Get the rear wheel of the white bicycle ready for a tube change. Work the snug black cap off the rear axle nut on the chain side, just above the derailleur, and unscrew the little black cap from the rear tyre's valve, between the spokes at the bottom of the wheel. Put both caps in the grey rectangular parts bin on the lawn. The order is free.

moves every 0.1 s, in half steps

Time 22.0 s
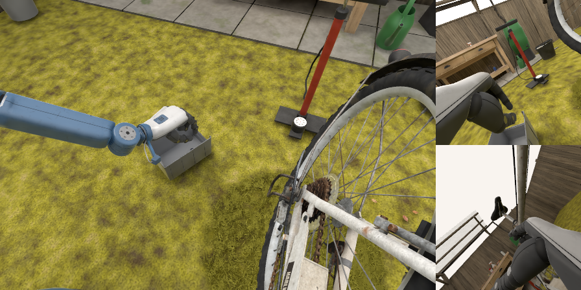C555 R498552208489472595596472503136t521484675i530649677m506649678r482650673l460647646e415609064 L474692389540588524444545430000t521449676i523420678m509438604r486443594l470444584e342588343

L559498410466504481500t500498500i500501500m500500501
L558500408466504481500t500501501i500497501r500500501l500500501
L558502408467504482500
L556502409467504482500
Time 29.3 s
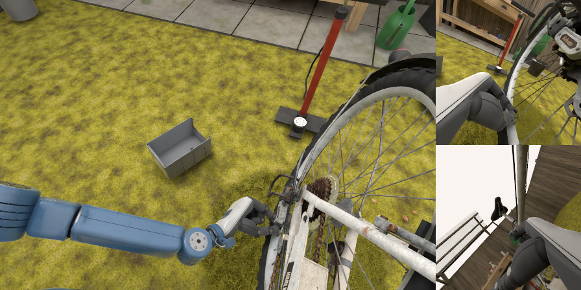C555 R498552207489472595596472503136t521484675i530649677m506649678r482650673l460647646e415609064 L541702308585550483481500402000t521444676i524425677m509438601r486442589l470443581e385626295

R498498501 L494494529499542498500t500501500i499495501m500501500r500501500l501500500
L501496526498538501500t500502501i499496501m500500503r500500503l500502504
L511494519498524501500r500500503
L516494506m500500503r500500503l500500503
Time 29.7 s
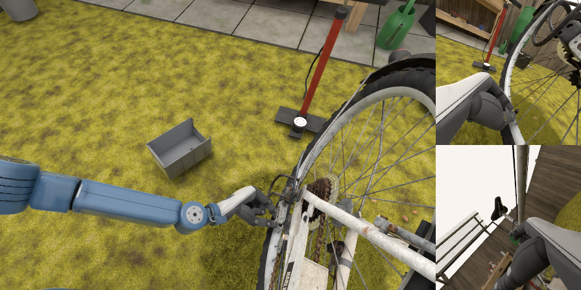C555 R498552207489472595596472503136t521484675i530649677m506649678r482650673l460647646e415608064 L542701311580550466461500408000t521446677i523421678m509438603r486443592l470445584e384621307

L513496485
L507496477
L494496483
L488498493
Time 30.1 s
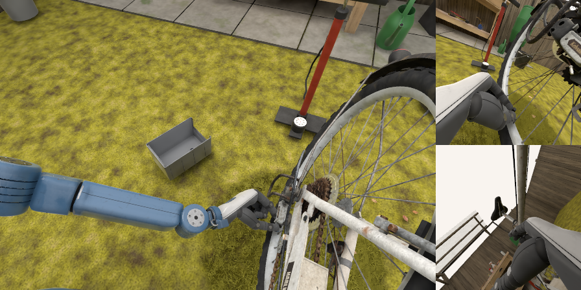C555 R498552208489472595596472503136t521484675i530649677m506649678r482650673l460647646e415608064 L542701308580550466461500408000t521446677i523421678m509439605r486443593l470444585e385621306

L485498511
L490498520
L502498519
L513498505
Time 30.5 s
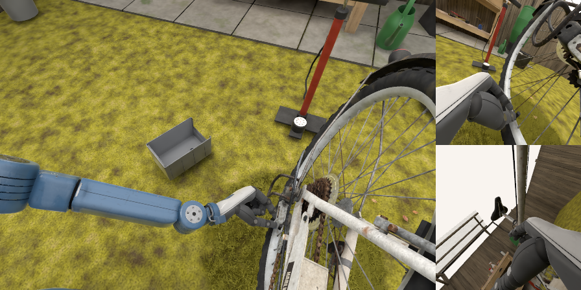C555 R498552207489472595596472503136t521484675i530649677m506649678r482650673l460647646e415608063 L541701311579550466461500408000t521446677i523421678m509439605r486443594l470444585e383621308

L515498486
L508498476
L498496481
L490496494
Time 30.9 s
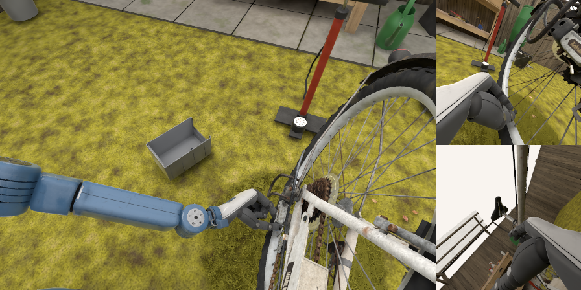C555 R498552208489472595596472503136t521484675i530649677m506649678r482650673l460647646e415608064 L542701308580550466461500408000t520444676i523421678m509439605r486443594l470444585e385621306

L485498511t502503501
L490498520
L502498519
L515496504t500500499
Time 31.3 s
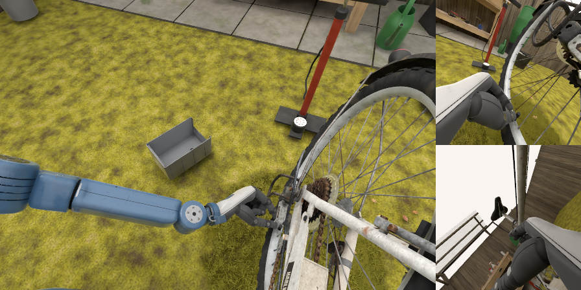C555 R498552207489472595596472503136t521484675i530649677m506649678r482650673l460647646e415608063 L542701311580550466460500408000t522446677i523421678m509439605r486443594l470444585e383621307

L515498486
L508498476
L496498482t500500501
L489496496
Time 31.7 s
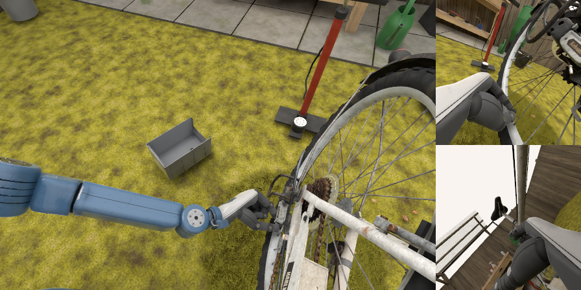C555 R498552207489472595596472503136t521484675i530649677m506649678r482650673l460647646e415608064 L542701308580550466461500408000t521446676i523421678m509439605r486443594l470444585e385621306

L484498512t501501501
L490498520t501500500
L503498516
L516496506
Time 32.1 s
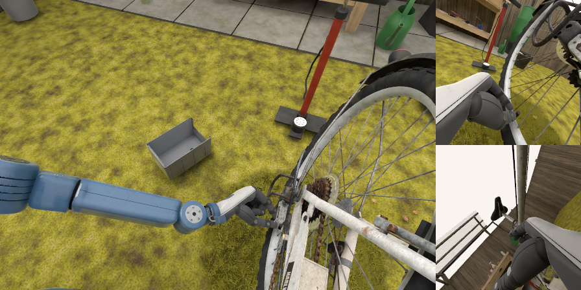C555 R498552207489472595596472503136t521484675i530649677m506649678r482650673l460647646e415608063 L541701311580550466460500408000t521446677i523421678m509439605r486443594l470444585e383621307

L515498486
L507498477
L497496479
L489496496
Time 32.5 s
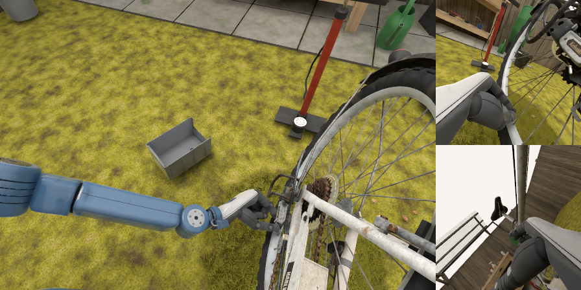C555 R498552207489472595596472503136t521484675i530649677m506649678r482650673l460647646e415608064 L542701308580550466461500408000t521445677i523421678m509439605r486443594l470444585e385621306

L484498512
L488498521
L504498518
L516498506
